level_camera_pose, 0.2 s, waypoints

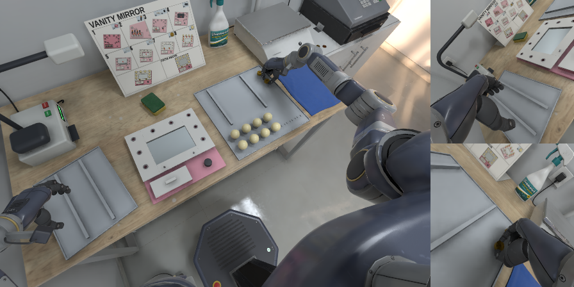R 274 709 690, 0 100 1, -72 -1 70, 8, tips 16 31 124, 16 64 125, 6 43 71, -10 40 63, -21 39 57. L -393 568 80, 0 100 0, 17 0 -98, 74, tips 15 -2 125, 21 -91 126, 4 -91 125, -13 -92 122, -28 -94 108. Base. Camera 1611, 3 90 44, 100 -3 0
R569677422500600501428499570008t500500500i500500500m500500500r500500500l500500500 L402642270500600500517500402074t500500500i500500500m500500500r500500500l500500500 B500500500

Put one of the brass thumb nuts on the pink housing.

R568675422500600501428499570000t501511497i501490497m500500498r500500498l501501498 L402642270500600500517500402075t500499500i500501500m500501500
